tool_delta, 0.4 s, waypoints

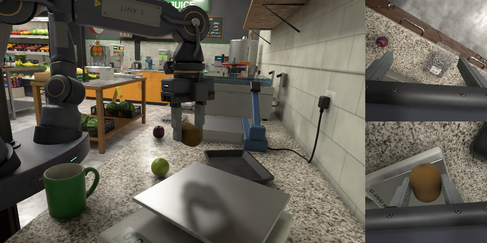R 20 162 497, 4 100 -6, 81 0 59, 48. L -213 9 1145, 0 100 0, -21 0 98, 110. Camera 341, 1 26 96, 100 -4 0

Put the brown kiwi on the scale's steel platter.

R408461469500500498498 L500500500
